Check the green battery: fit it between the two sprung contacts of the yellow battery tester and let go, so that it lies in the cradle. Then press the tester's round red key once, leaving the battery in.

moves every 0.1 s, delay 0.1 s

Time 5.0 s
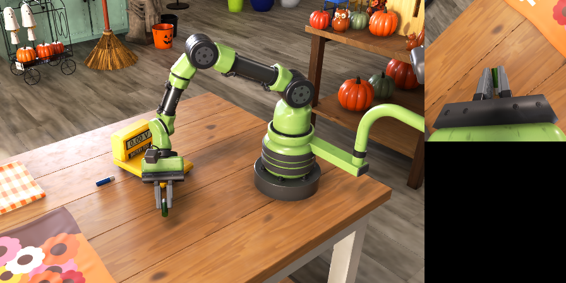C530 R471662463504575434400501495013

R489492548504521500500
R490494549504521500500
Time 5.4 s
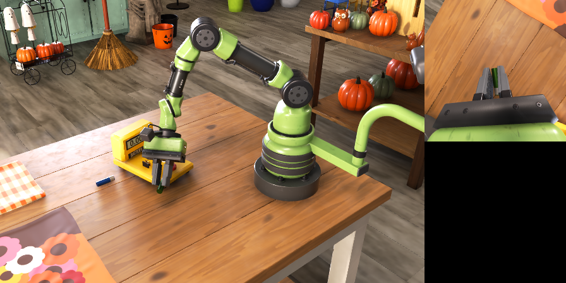C530 R467659481487578438402500521013

R489498549504520499500
R489499550504520498500
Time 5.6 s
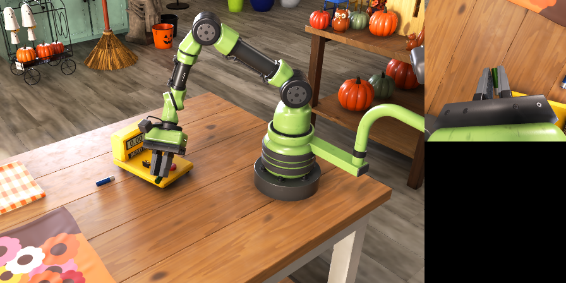C530 R465658492478579443407500536013

R490501552504521498500
R489502555503519499500
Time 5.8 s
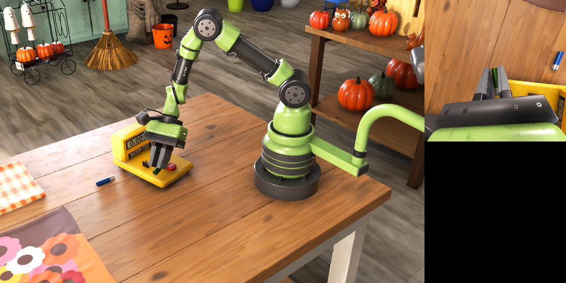C530 R463658499474580447410500545013

R489503556503516499500
R490505552502511499500
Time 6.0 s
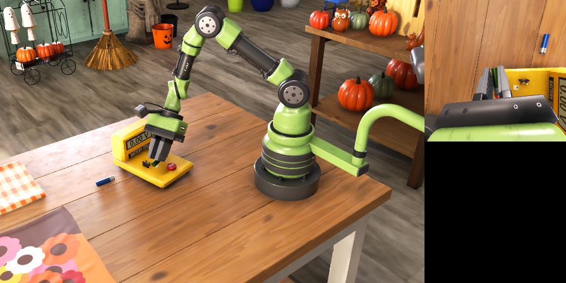C530 R461658511467582452417500557013

R492506544502507499500
R494506532
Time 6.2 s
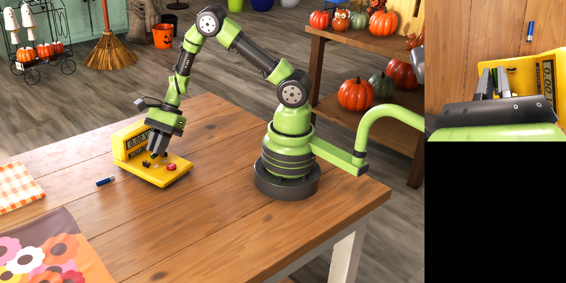C530 R459659519466582455420500561013

R496505521
R498504511
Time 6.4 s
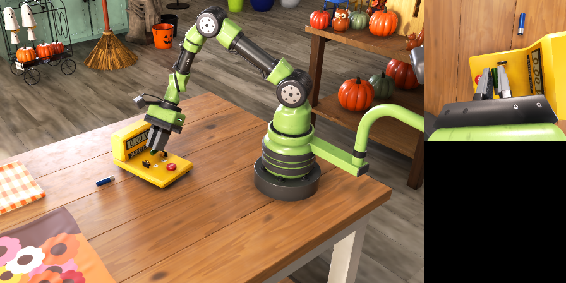C530 R459660524465583456421500561013

hold
hold
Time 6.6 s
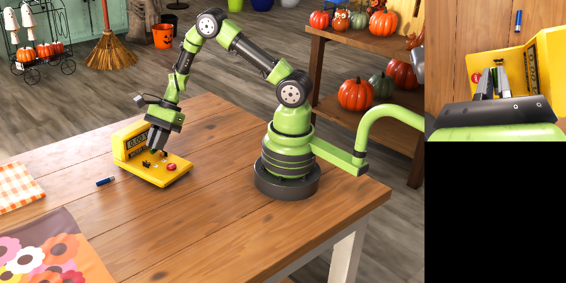C530 R458661525465583456421500561013

R500500500
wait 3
R499502501499500500500
R497504501499500501500
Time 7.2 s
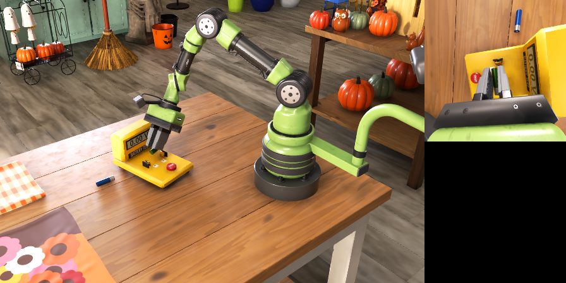C530 R458661525465583456421500561013

R496506501
R496507501
